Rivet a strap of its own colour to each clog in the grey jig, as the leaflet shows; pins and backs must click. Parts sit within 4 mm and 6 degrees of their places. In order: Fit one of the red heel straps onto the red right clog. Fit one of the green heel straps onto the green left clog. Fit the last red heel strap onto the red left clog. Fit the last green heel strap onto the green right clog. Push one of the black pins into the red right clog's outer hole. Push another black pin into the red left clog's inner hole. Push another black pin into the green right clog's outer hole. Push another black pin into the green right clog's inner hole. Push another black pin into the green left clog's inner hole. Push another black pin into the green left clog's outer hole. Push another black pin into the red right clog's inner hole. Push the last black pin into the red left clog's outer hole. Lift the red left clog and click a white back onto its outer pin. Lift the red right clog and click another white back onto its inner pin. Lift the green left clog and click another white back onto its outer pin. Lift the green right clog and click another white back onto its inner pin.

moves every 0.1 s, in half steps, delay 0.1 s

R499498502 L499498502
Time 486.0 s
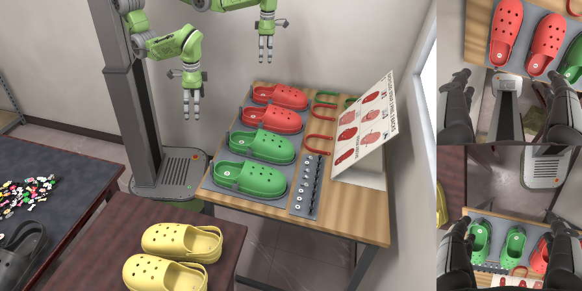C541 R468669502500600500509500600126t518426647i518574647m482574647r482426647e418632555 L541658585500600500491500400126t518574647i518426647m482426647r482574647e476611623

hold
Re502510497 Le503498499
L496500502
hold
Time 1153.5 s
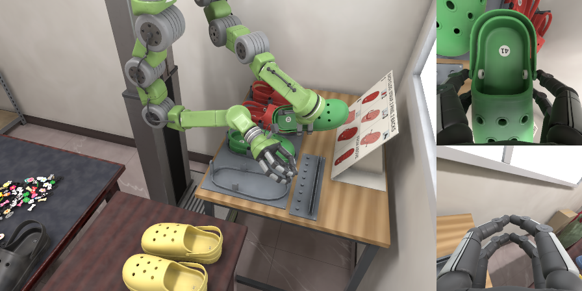C541 R541673410556529422428471437000t518495646i518508646m482507645r482494645e436669492 L567682497515569571499428570109t518552648i518427643m482437644r482543648e520622518

R468460380494498515500e537502489 L404504422467504529500e474492489
R463460380491494516500 L402506422466506531500
R462462390492494514500 L400512426467506534500
R464466406493494512500 L399516430467504534500
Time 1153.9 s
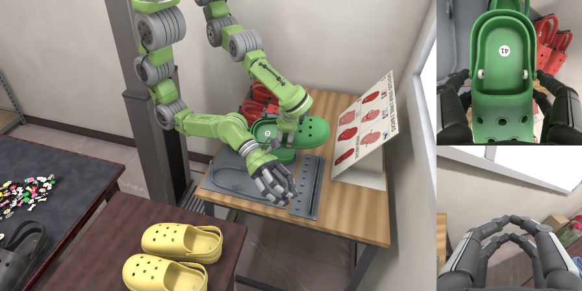C541 R535665385555531422433460437000t518495646i518508646m482507645r482494645e448668488 L546684479501585553516448584109t518552648i518427643m482437644r482543648e514619516

R470474427492496509500 L400524438467502534500e479522504
R479480453494498506500e519498467 L399528439468502532500e480538507
R486488476e510494483 L405528448470502531500i500585486e483538506
R493492492 L420526458473502526500
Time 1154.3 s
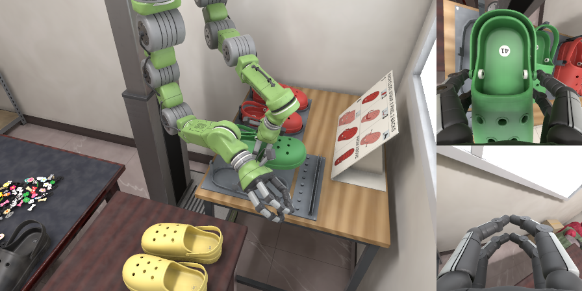C541 R530661371556531423438454437000t518495646i518508646m482507645r482494645e454668480 L524690464481593533527473592109t518552648i518427643m482437644r482543648e509623516

L439524469479500520500
L459516479486500513500
L476508489491500508500
hold
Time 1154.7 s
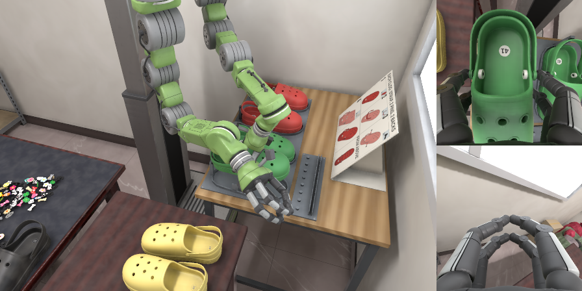C541 R529660370555531423438454437000t518495646i518508646m482507645r482494645e454667479 L512695458469593521530488595109t518552648i518427643m482437644r482543648e506629517

L499498502
hold
hold
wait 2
L501500505504504498500
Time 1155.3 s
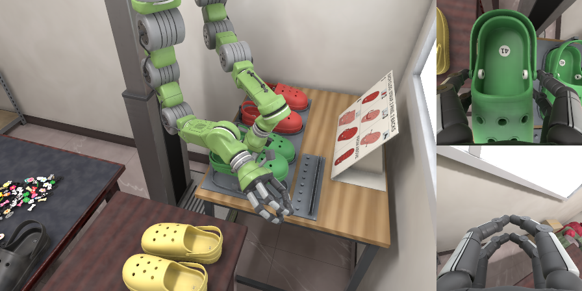C541 R529660370555531423437454437000t518495646i518508646m482507645r482494645e454667479 L512695457468593520530490595109t518552648i518427643m482437644r482543648e506629517

L502500508507508495500
L500502507505508496500
L498504503
L498506503
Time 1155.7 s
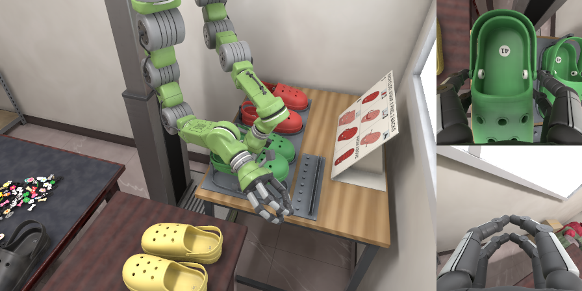C541 R529660370555531423437454437000t518495646i518508646m482507645r482494645e454667479 L512696458471593525534486593109t518552648i518427643m482437644r482543648e505628516

L498506503
L498516503
L499522502
L499522502
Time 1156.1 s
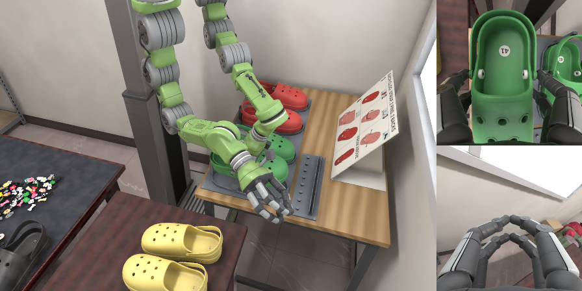C541 R529660370555531423437454437000t518495646i518508646m482507645r482494645e454667479 L512699458471593525534486593109t518552648i518427643m482437644r482543648e505630516

L498516503
L495510504
L496502502
L497500501
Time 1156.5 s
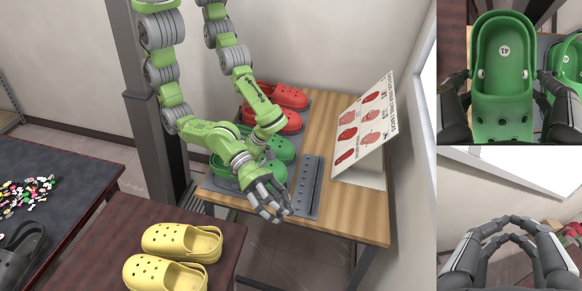C541 R529660370555531423437454437000t518495646i518508646m482507645r482494645e454667479 L512702458471593525534486593109t518552648i518427643m482437644r482543648e505632515

L497498498i499585486
L497500498i499585486
Rr500504499 L497500498497500501500
L497500501495500501500t500453491i499584486r499437472
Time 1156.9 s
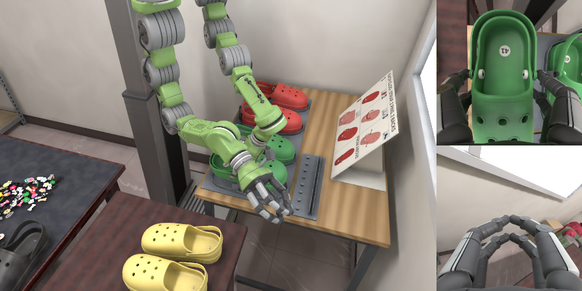C541 R529660370555531423437454437000t518495646i518508646m482507645r482494645e454667479 L511703458471593525534486593109t518553648i518428644m482437644r482544648e505631515

L498502503494500503500i499583486r499436471
L499504506492500502500i499583486m499579476
L499506506492500502500i499582486r499435471
Rt500503499 L499508506492500502500i499582486r499435471
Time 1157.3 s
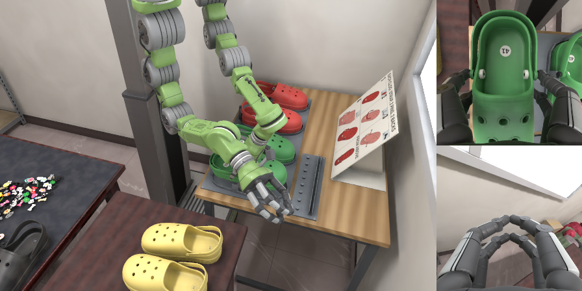C541 R529660370555531423438454437000t518495646i518508646m482507646r482494646e454667479 L511704458470593520535491593109t518554648i518429644m482438644r482545648e505634517

Rr500503499 L501508505492500502500i499582486r499435471
L500504504i499582486m499579476r499435471
L498502503497500501500i499582486m499579476r499435471
Li499582486m499579476r499435471
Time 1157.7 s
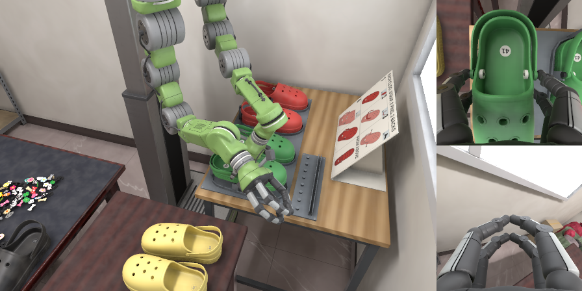C541 R529660370555531423437454437000t518495646i518508646m482507646r482494646e454667479 L512705458469594516535495594109t518554648i518429644m482438644r482545648e505637520

Li499582486m499579476r499435471
Li499582486m499579476r499435471
Li499582487
Rt500502499 L500504504497500501500i499582487
L501510505494500499500i499582487m499579476r499435471
L501516505495500497500i499582487m499579476r499435471
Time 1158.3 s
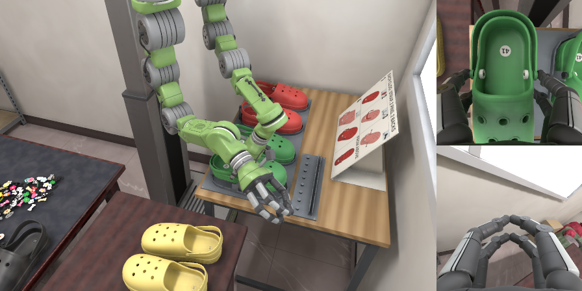C541 R529660370555531423437454437000t518495646i518508646m482507646r482494646e454667479 L512706459468594515535497594109t518554648i518428644m482438644r482545648e505638521

L502518504496500495500i499582487m499579476r499435471
L502522504i499582487m499579476r499435471
L502522504498500496500i499582487m499579476r499435471
L503520502i499582487m499579476r499435471
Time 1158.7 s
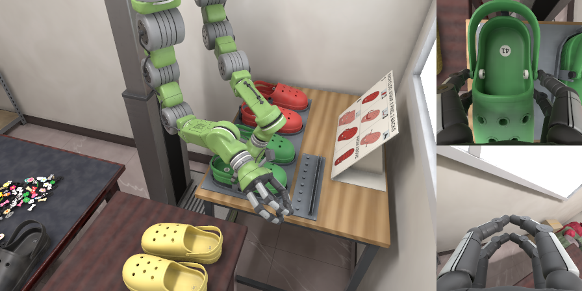C541 R529660370555531423437454437000t518495646i518508646m482507646r482494646e454667479 L512711459470595513535498594109t518554648i518428644m482438644r482545648e504641523

L499518502i499581487m499579476r499435471
L499512502500500500500i499581487m499579476r499435471
L498506503501500503500i499581487m499579476r499435471
L501504503501500505500i499581487m499579476r499435471
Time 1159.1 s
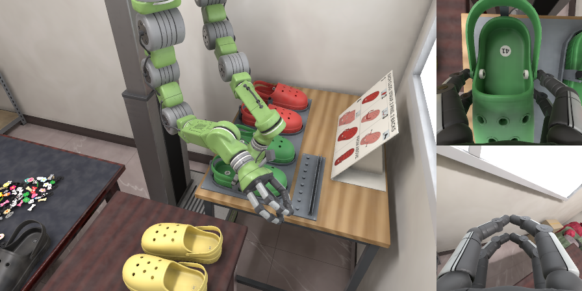C541 R529660370555531423437454437000t518495646i518508646m482507646r482494646e454667479 L513714459470595513535498594109t518553648i518429644m482438644r482545648e504642523

L499504502501500505500t500459495i499567496m499567487r499445481
Lt500485501i500526505m500527502r500477498
Lt500501500i500499500m500499500r500500501
Li500498500m500498500r500500501
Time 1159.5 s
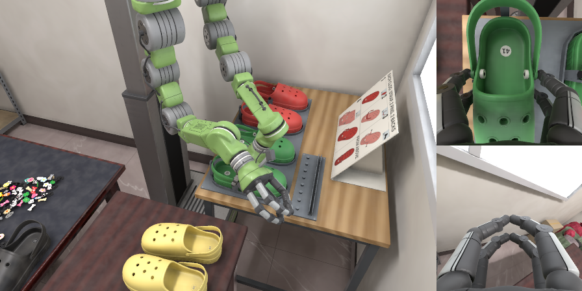C541 R529660370555531423437454437000t518495646i518508646m482507646r482494646e454667479 L513715459467593514535498594110t518555648i518429644m482438644r482546648e506641521

Lt500501500i500498500m500498500r500501500
Lt500501500i500499501m500498500r500501500
Lt500505500i500498501m500497500r500505499
Lt500511498i500494499m500494501r500519498
Lt500515498i500491496m500490501r500524498
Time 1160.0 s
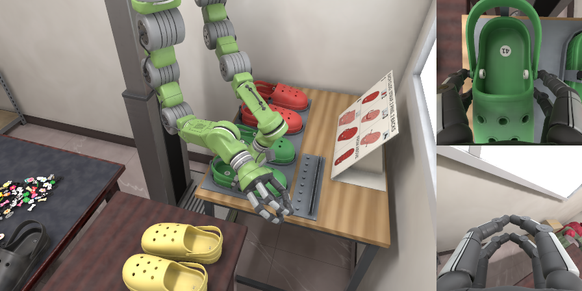C541 R529660370555531423437454437000t518495646i518508646m482507646r482494646e454667479 L513715459468594513535498594119t518558648i518424644m482434644r482549648e506641521

Lt500515498i500491495m500491501r500523498
Lt500509499i500495497m500495501r500513498
Li500500499m500499501
Li500503502
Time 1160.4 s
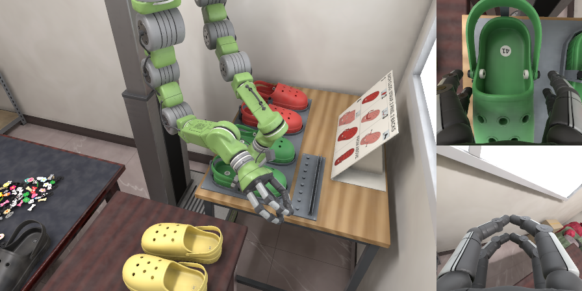C541 R529660370555531423437454437000t518495646i518508646m482507646r482494646e454667479 L512715459468594513535499594126t518576646i518415640m482423645r482575646e506641521

Li500505503
Li500505503m500501500
Li500505503
Li500505503
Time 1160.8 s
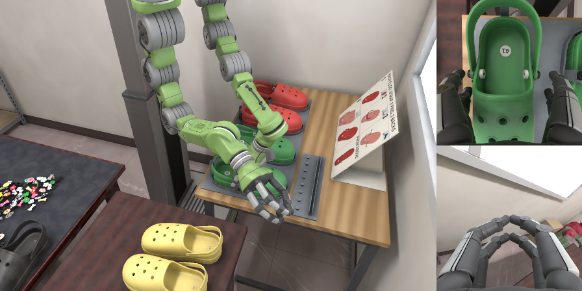C541 R529660370555531423437454437000t518495646i518508646m482507646r482494646e454667479 L512715459468594513535499594126t518576646i518419642m482423646r482576646e506641521

hold
Rt500497500i500502500m500502500r500498500 L500492504
Rt500485501i500513501m500513501r500486501 L500482504
Rt500477501i500521501m500522501r500477501 L499474502
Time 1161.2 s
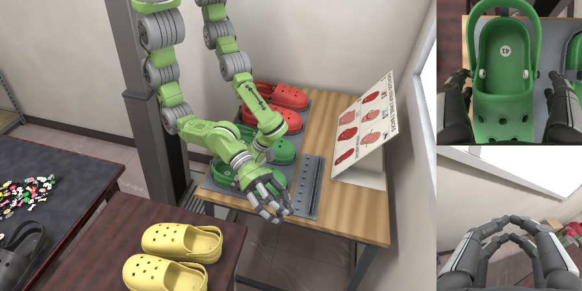C541 R529660370555531423437454437000t518494646i518508646m482507646r482494646e454667479 L513715459468594513535499594126t518576646i518423645m482424646r482576646e506641521

Rt500479500i500520500m500521501r500479501 L499470502
Rt500488499i500512500m500513500 L498464503
Rr500495500 L498458503
Rt500499500 L499448502
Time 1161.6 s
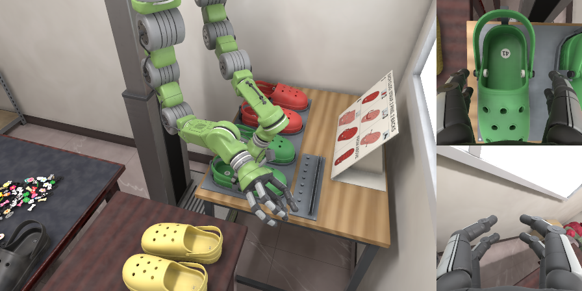C541 R529660370555531423437454437040t518471647i518528647m482528647r482472647e454667479 L513709459468594513535499594126t518576646i518424645m482424646r482576646e505639522

Rt500501500 L499440502
L499426502
Rm500499500 L498420503
Ri500499499r500501499 L500422504
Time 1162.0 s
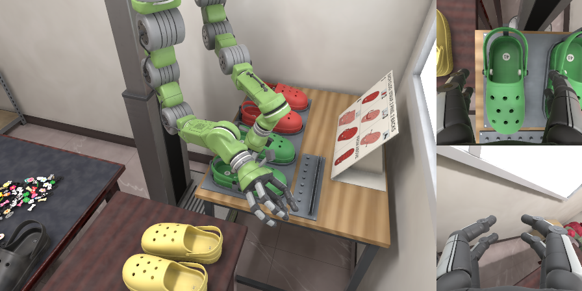C541 R529660370555531423437454437042t518471646i518529647m482529646r482471647e454667479 L513696459468594513534499594126t518576646i518424645m482424646r482576646e505634523

L499430502
Ri500499500r500501500 L499448502
L499466502
L498482503
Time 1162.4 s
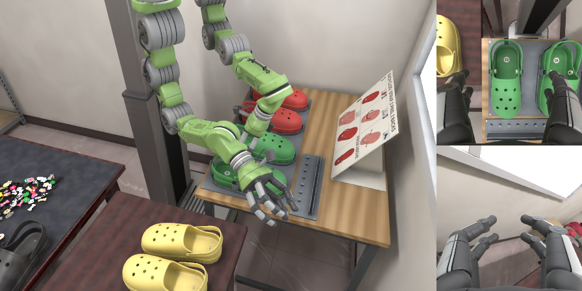C541 R529660370555531423437454437040t518471646i518528646m482528646r482472646e454667479 L513681459468594513534499594126t518576646i518424645m482424646r482576646e505625523

hold
hold
hold
hold
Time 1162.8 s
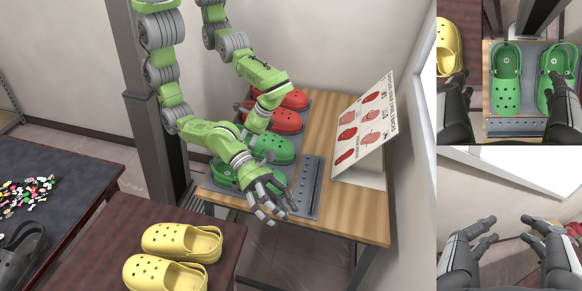C541 R529660370555531423437454437040t518471646i518528647m482528646r482472647e454667479 L512679459468594513535499594126t518576646i518424645m482424646r482576646e505623523

hold
hold
hold
hold
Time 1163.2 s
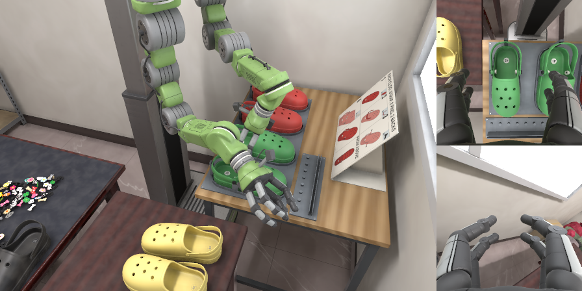C541 R529660370555531423437454437040t518471646i518528647m482528646r482472647e454667479 L512679459468594513535499594126t518576646i518424645m482424646r482576646e505623523

hold
hold
hold
hold
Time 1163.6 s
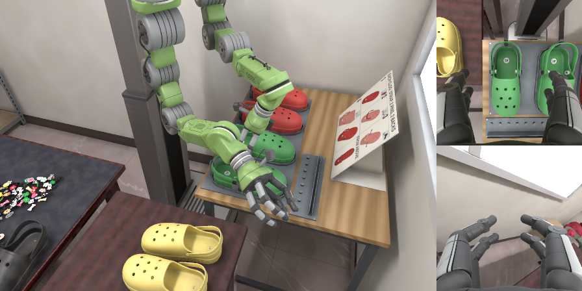C541 R529660370555531423437454437040t518471646i518528647m482528646r482472647e454667479 L512679459468594513535499594126t518576646i518424645m482424646r482576646e505623523

done
